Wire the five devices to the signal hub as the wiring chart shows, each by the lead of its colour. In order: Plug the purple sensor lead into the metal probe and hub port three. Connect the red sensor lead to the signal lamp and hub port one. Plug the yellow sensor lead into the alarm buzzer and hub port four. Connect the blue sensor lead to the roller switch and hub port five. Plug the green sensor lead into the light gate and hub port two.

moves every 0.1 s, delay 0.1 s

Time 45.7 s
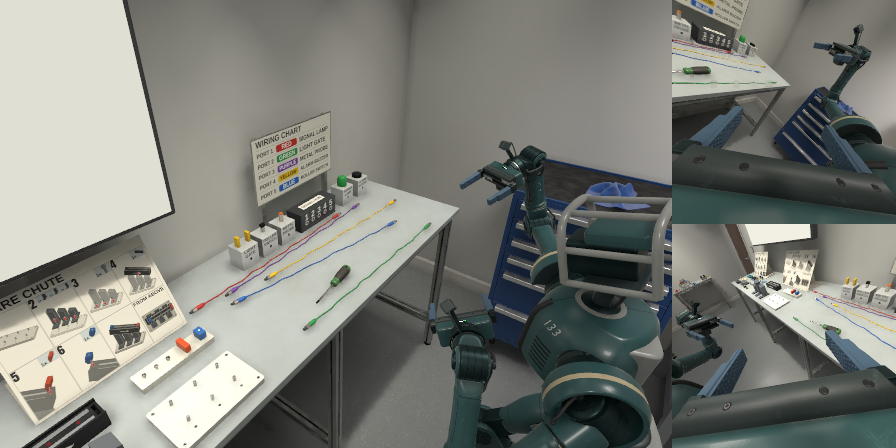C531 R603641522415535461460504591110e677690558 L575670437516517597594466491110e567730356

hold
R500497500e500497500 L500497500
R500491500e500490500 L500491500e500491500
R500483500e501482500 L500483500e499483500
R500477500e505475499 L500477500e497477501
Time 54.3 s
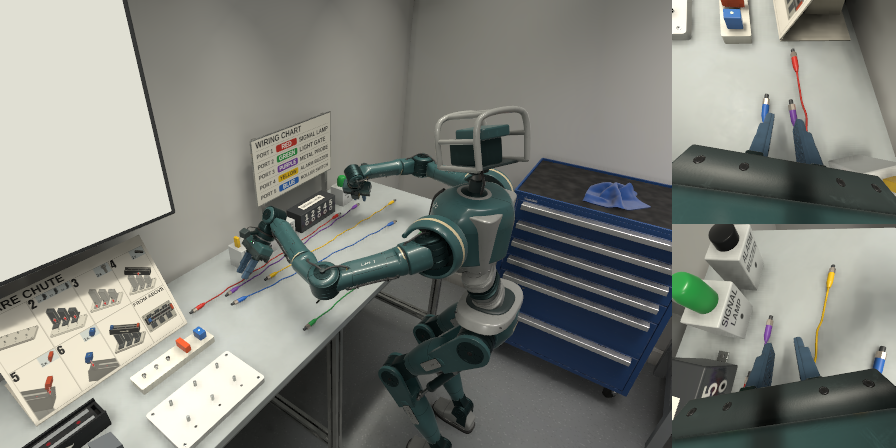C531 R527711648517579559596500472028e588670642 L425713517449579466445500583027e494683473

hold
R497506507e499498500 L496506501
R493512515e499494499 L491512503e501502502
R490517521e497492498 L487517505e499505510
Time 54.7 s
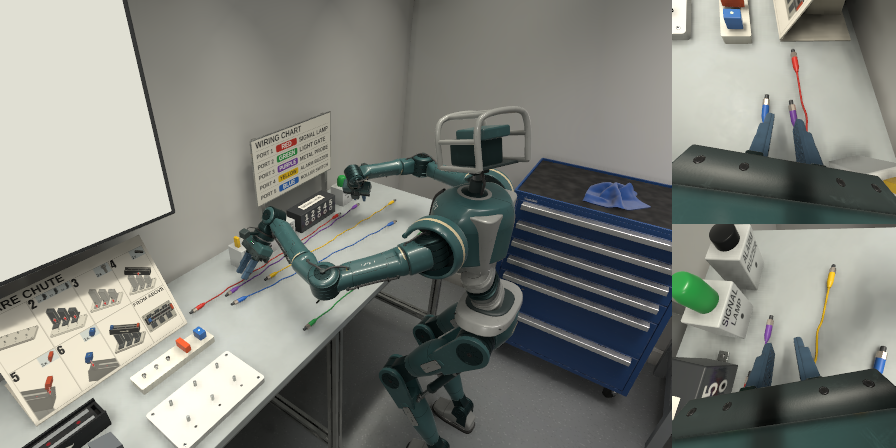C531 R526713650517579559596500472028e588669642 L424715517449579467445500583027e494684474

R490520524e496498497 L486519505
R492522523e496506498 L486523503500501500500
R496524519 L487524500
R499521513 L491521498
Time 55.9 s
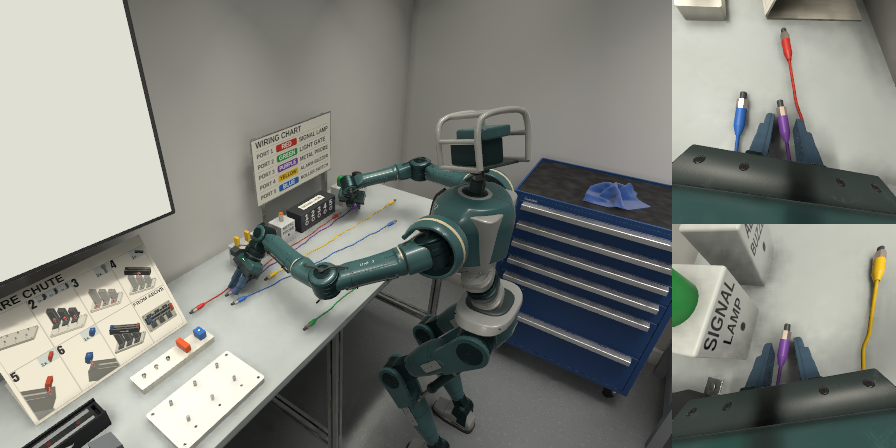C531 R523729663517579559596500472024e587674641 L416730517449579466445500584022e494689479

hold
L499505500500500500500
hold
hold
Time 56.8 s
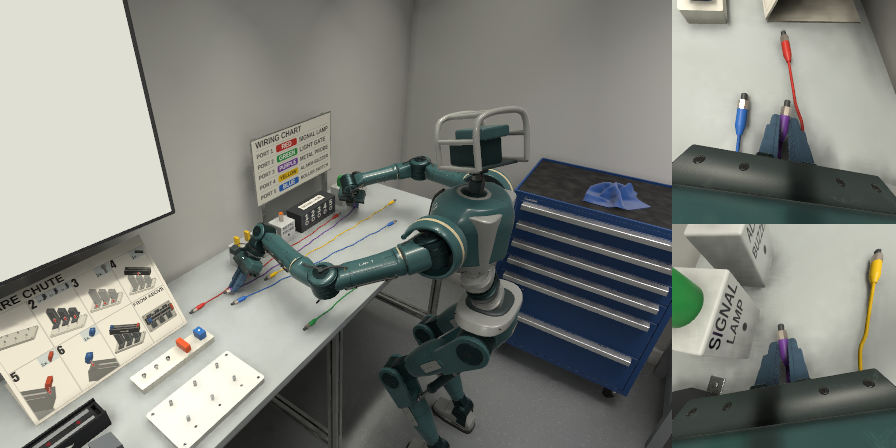C531 R524722662515579560597500475013e588671642 L418723517447579468448500586013e494687477

R516462485500492500500 L520459490500508500500
R518460481500490499500e522467512 L525459489500510500500
R520458479500489499500e521454507 L528458488500511500500
R522458477499489499500e522451503 L530458488500511500500
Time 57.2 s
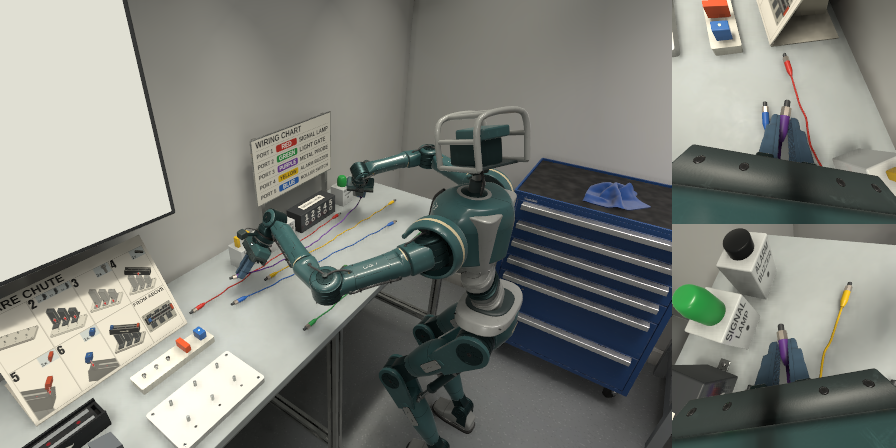C531 R531707655507579561599501489013e598657647 L427707513443579476460499592013e497681463

R522461475499489499500e523455500 L532460489500511499500
R523465473500489499500e522461498 L535464491499512499500
R523469470500489499500e521464495 L540469493499512500500
R522473467499489499500e518470494 L544473496500512500500
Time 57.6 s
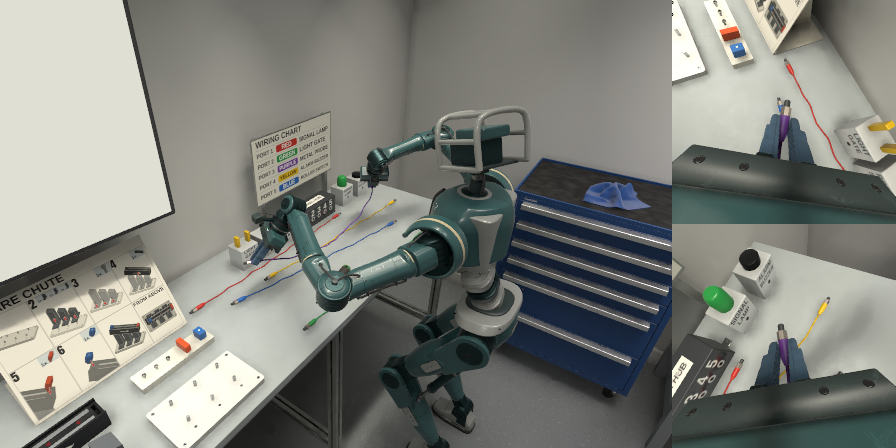C531 R542689641495579562600500508013e608639647 L445690509439578487479500598013e502675451

R518478465499489500500e514473491 L546478502500511499500
R513482464500489500500e509474488 L547482509500511499500
R506488465500489499500e500482488 L545488518500512499500
R498494468499489499500e493490491 L541495527500512499500e493496510
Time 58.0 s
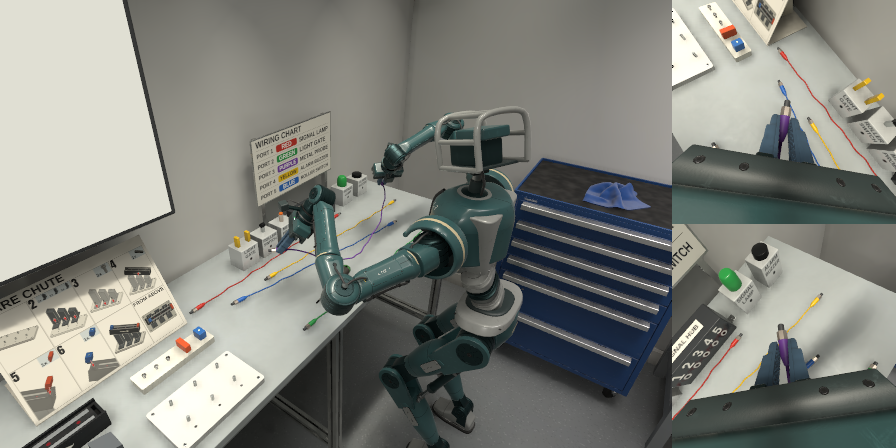C531 R547682625484579560597500525013e611629642 L465683514438579499497499600013e504673446

R488503473499489500500 L534503537500511499500e488492519
R480509478500489500500 L527509544500511500500
R473515484500488500500 L518515547500512500500e485493528
R468519490499488500500 L511520549500512499500e486494529
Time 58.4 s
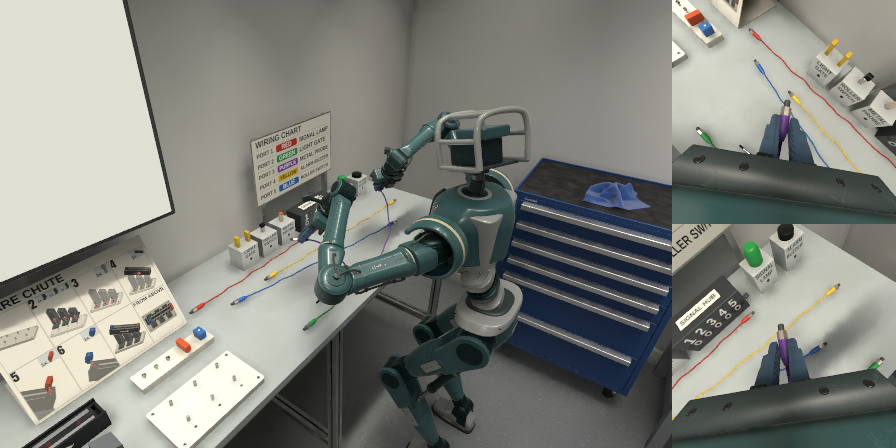C531 R539686617476579557592500540013e604629639 L475686531439579507512500599013e498670457

R466522495499489501500 L505520549500512500500
R463523499500488501500e481520500 L501522550500512500500
R461521501500488500500e481522500 L496521550501511500500
R460521504500488500500e483520499 L492520550501511500500
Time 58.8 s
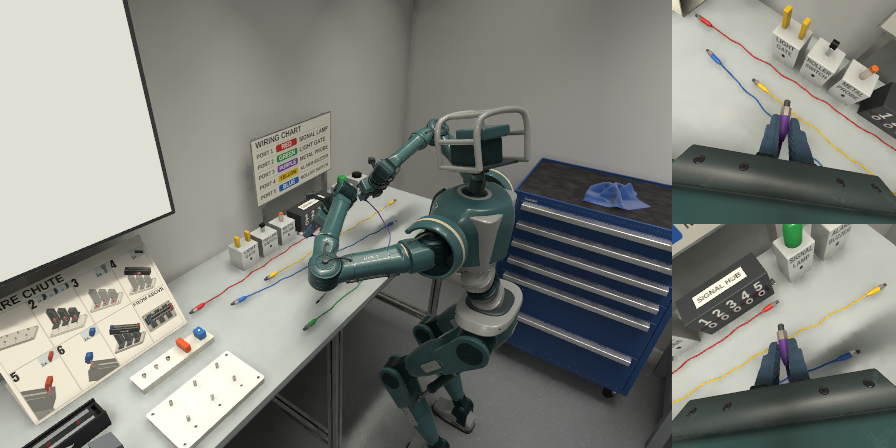C531 R523696616467579551583500555013e595637638 L476696553441579518529500596013e493673472

R459520507500489501500e485518498 L489520549501512500500
R458520509500489501500e485518497 L486519548501512500500
R458520511500488501500e486519497 L484520546501512500500
R461520511500489501500e488519498 L483520542501511500500
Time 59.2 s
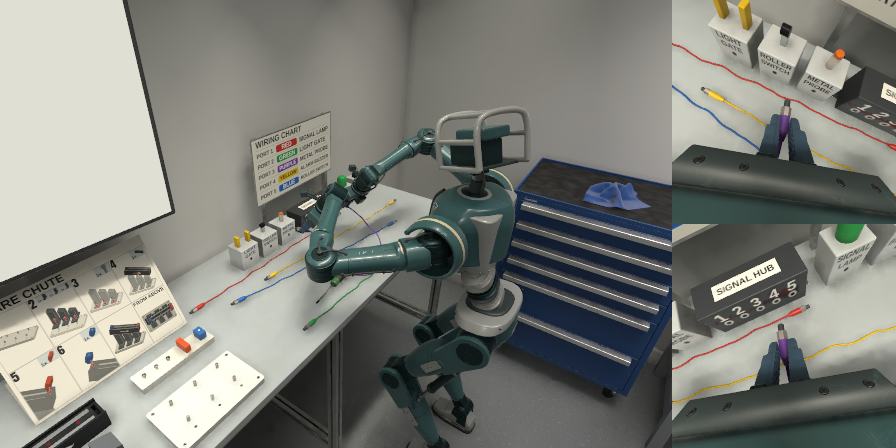C531 R504705619458579544573500569013e588645636 L470705574446579528545500589013e491677485

R470523510500490501500e490519499 L486523531500509501500
R479527508500492501500e494518501 L489526521500508501500
R487528506500493501500 L491528513501507500500
R492527505500494500500 L492528507501506500500
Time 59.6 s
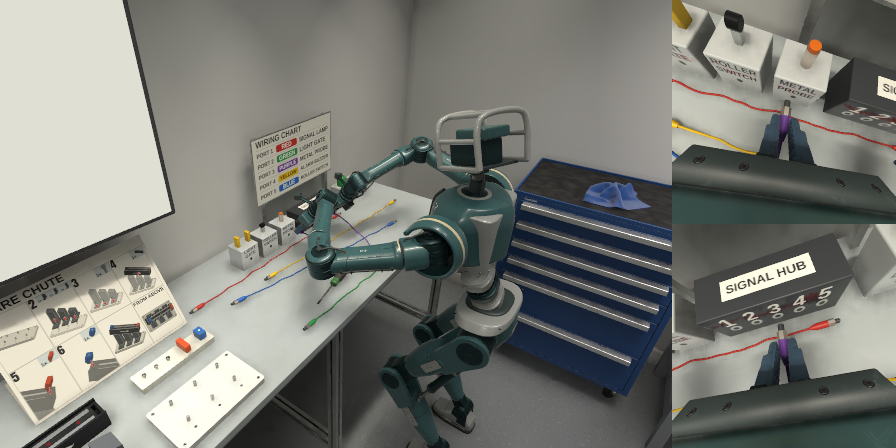C531 R494718623452579538562500578013e584653636 L465718585450579535557500582013e492681490

R496522503500496500500 L494521503501504501500
R497514502500498500500 L497513502500502500500
R499506501 L499506501
R500502500500499500500 L500502500
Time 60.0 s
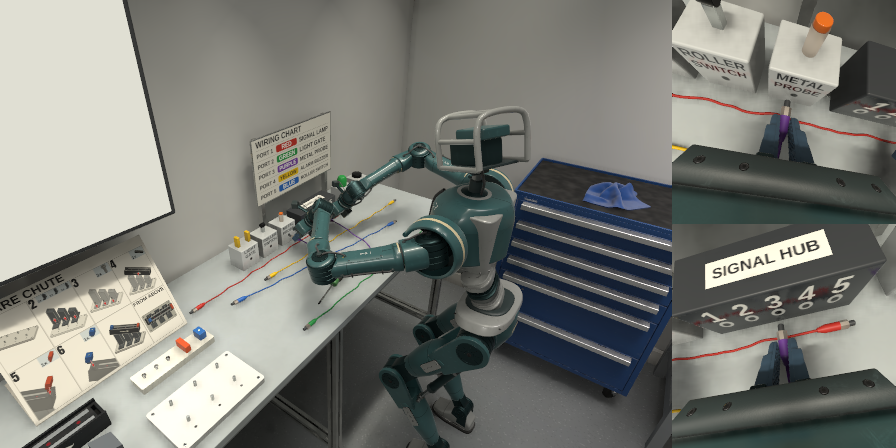C531 R493723623451579537560500580013e583657637 L464723586451579537560500580013e492684490

hold
hold
R498499502 L499501503500501501500
R495498505500501501500 L498501506501501501500
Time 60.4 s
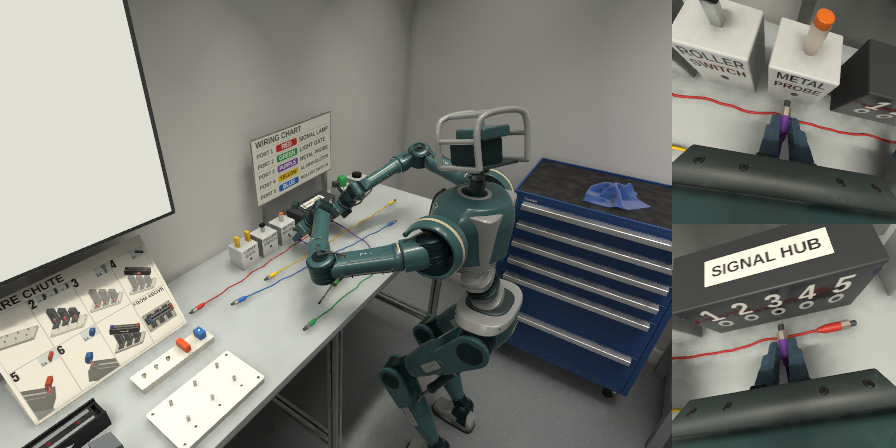C531 R492723624451579536560500580013e584657637 L464723586451579537560500580013e492685490

R493498506 L498502508501501501500
R492498506501500501500 L496501508
R492498506 L494501507
R492499507 L493500506
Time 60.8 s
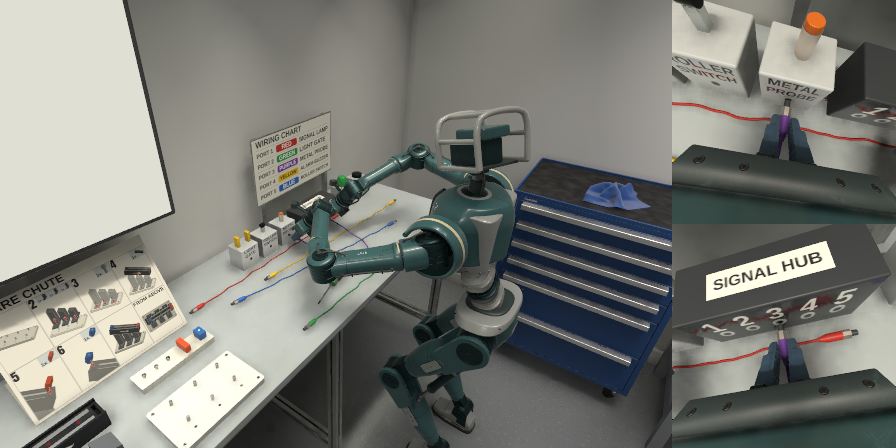C531 R489722626450578537560500580013e582658636 L462724589451578538561500579013e492685493

R491500507 L492500506
R489500509 L489500508
R489500509 L489500509
R489500509 L490500508
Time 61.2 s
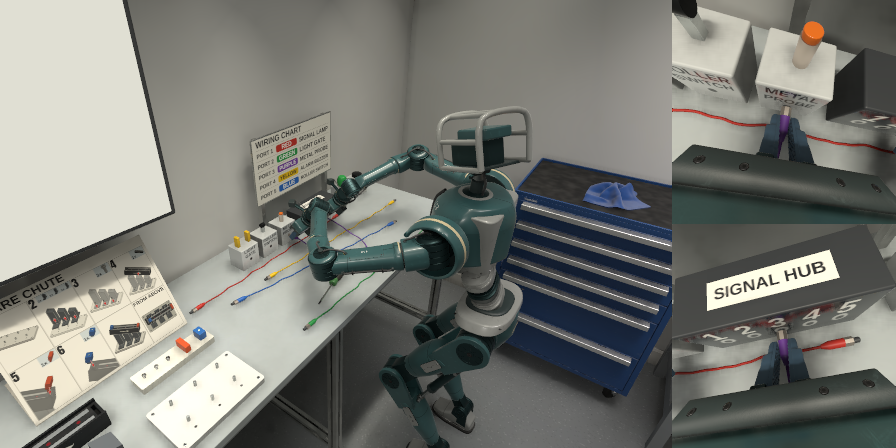C531 R487722628451579537560500580013e581659634 L460724591451579537561501580013e493685495

R493500505 L493500506
R495500504 L495500504
R499500501 L499500501
R502500499 L501500499
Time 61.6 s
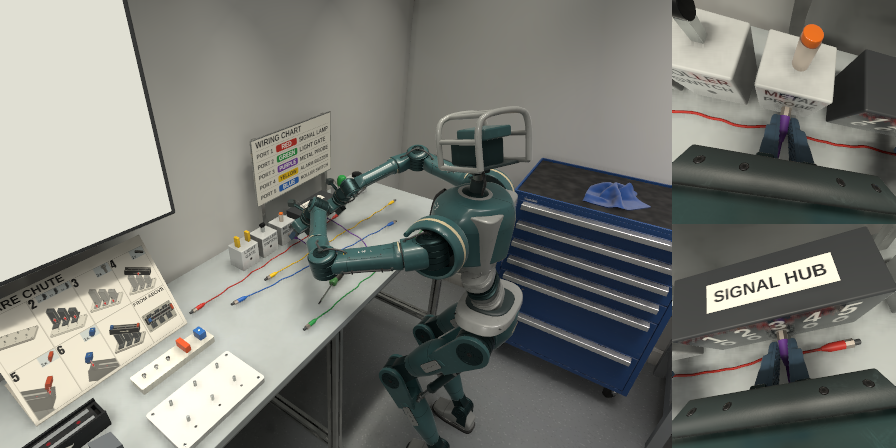C531 R487722628451579537560500580013e581659635 L460724591451579537561500579013e493685495

R502500499 L502500499
R502500499
hold
hold
R502500499500500500514 L502500499500500500514
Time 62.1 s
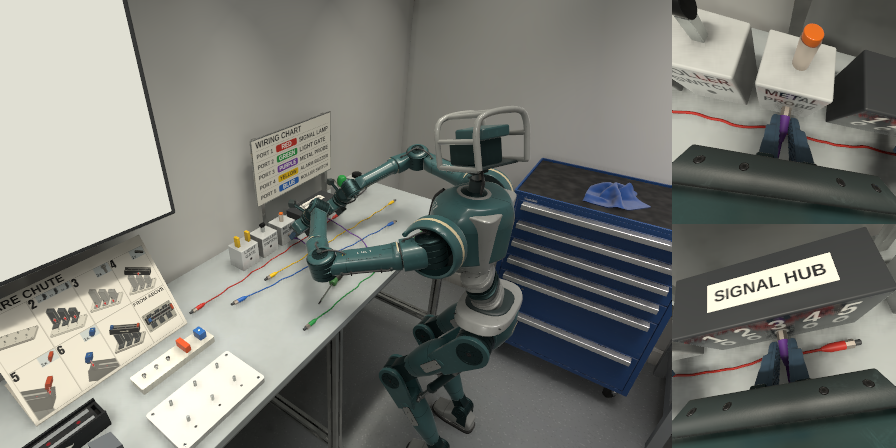C531 R487722628450578537560500580013e582659635 L460724591450578538561500579013e492685494

hold
hold
hold
R502497499 L501497499
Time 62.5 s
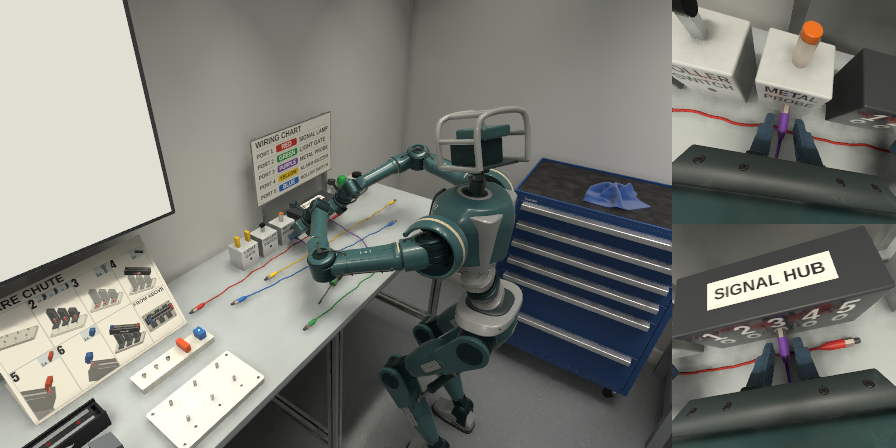C531 R488722628450578537560500580027e582659635 L461724590450578538561500579027e493685494

R505490497 L504490497
R508483494500501500500e505485501 L506482491500499500505
R511477493500503500500 L506477484500498500500
R512478495500507499500 L498478476500495500500
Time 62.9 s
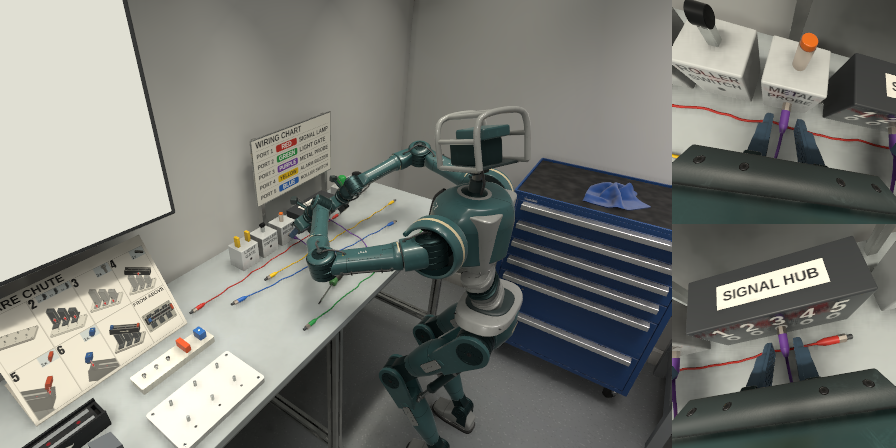C531 R491715625450578538561500579027e584653636 L463717586450578537560500580032e492683490

R509485499500511499500 L485484468500490500500
R505492502500514500500 L475492463500487499500
R503496505500516500500 L470496460500486499500
R503498507500517500500 L468498459500485500500e502494477
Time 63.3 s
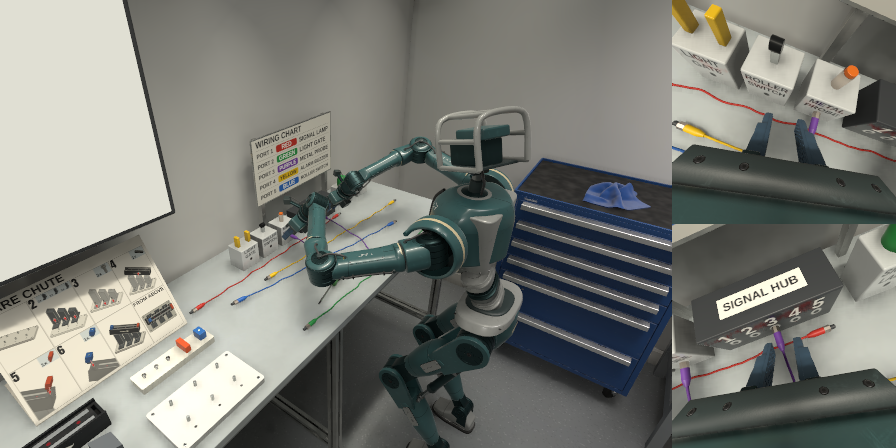C531 R494710626461578549578501562027e582651633 L452712568444578527542499591032e492680480

R504499506500517500500 L468499459500485500500
R504500506500517499500 L468499459500484500500
R503500506500517499500 L468500459499485500500
R503501505500517500500 L468500459499485499500
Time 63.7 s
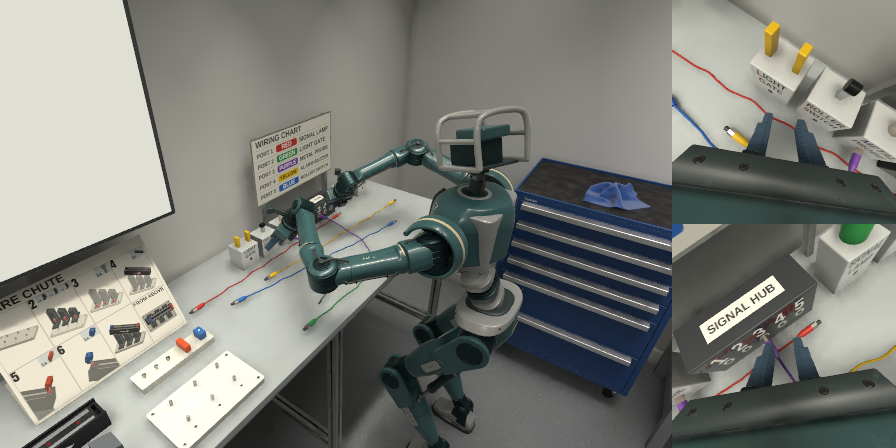C531 R496710629473579556590500543027e577652628 L439711552439578514522500598032e493679472

R504501505500516500500 L468501459500485499500
R504502505500516500500 L469501459500485500500
R504503505500517500500 L469502459500485500500
R504503505500517500500 L469503459500485500500
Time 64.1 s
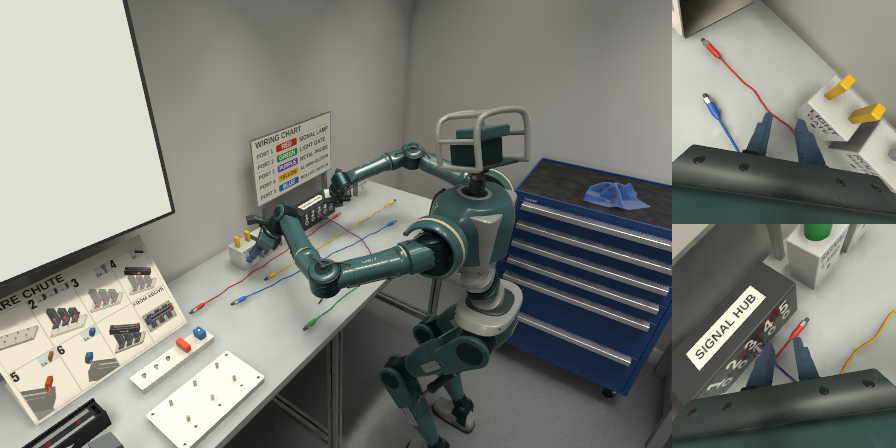C531 R498711631490579561599500515027e573654623 L423712531439579498496500600032e494678468

R504504505500517500500 L469503459500485500500
R504504504500517500500 L469503459500484500500
R504504504500516500500 L470504459500484500500
R504506504500516499500 L471505461500486500500
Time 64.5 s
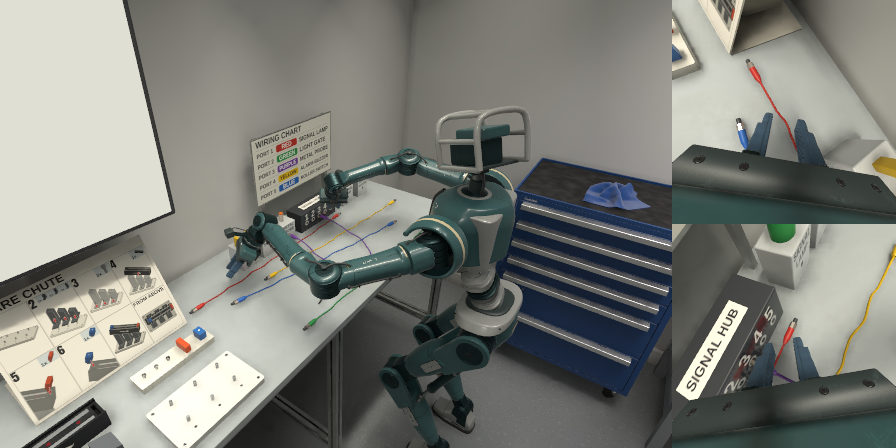C531 R499713633504579561600500492027e569658617 L411714515441579485475500597032e494678468

R503506504500516499500 L472505463500486500500
R502505503500513500500 L476505469500488500500
R502503502500509500500 L484503478500492500500
R502502501500505500500 L492501489500496501500
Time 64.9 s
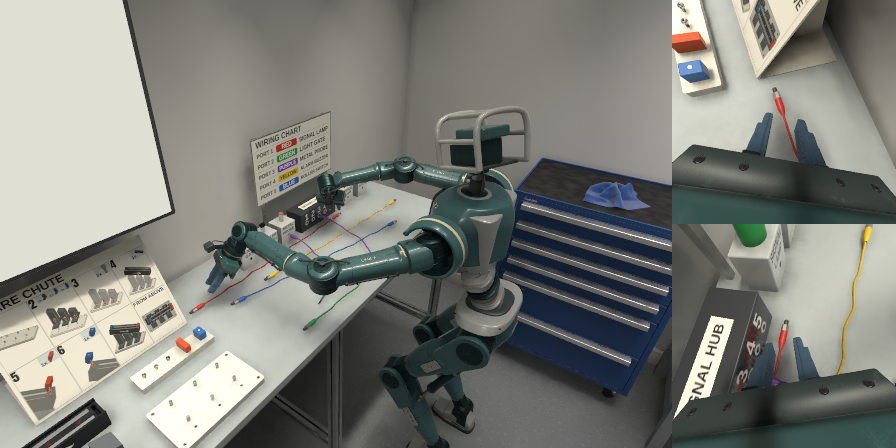C531 R501715634517579559596499473027e565662611 L401716501445580475459500591032e493678472

L496500496
hold
hold
hold
R501502501500500500535 L499503500
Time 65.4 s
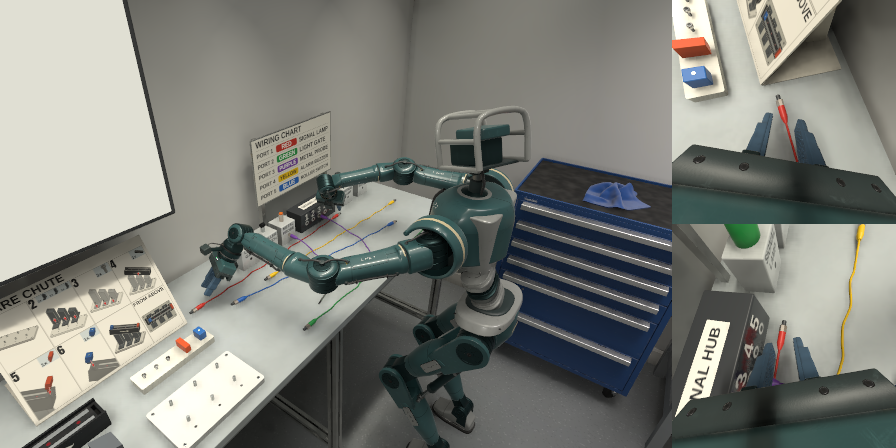C531 R501715634518579559596500471027e565663611 L400716500444579475458499591032e493678473

R501505503 L497506499
R502508504 L496508498
R503510504 L495510498
R503510504 L495510498
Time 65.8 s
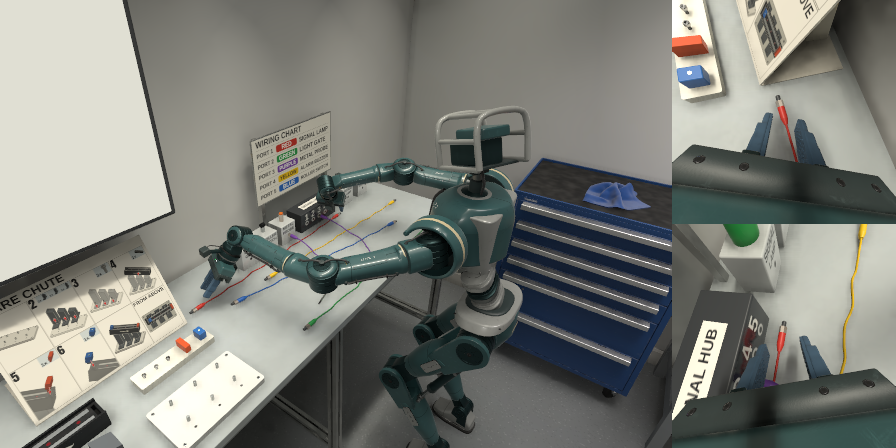C531 R502718636518579559596500471057e566664612 L398719500444579475458499591032e493679474

R503510504 L495510498
R504511505 L494511498
R504512506 L493513498500501500500
R505514507500501500500 L491515496
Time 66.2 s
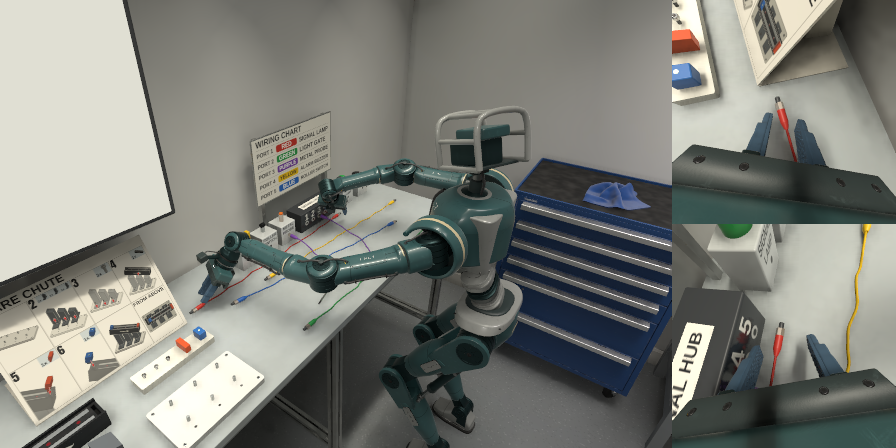C531 R503722638518579559596500471062e567666615 L396723499444579475458499591032e493680477

R506516508 L490517495
R504514506 L493515498
R502510503 L497510500
R501505501 L499505499
